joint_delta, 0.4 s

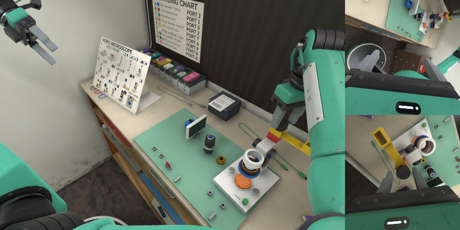R joints 125 63 -112 77 -77 102 146, 600 -537 279, 2 1 -100, -73 69 -1, 48. L joints 104 57 -57 122 -55 80 -110, 405 144 406, 13 -64 -76, -17 -77 62, 110. Torso joints 586. Camera 132 -470 651, 62 40 -68, 52 -85 -3

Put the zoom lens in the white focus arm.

R519477499522524514498500 L500499500499500500500500
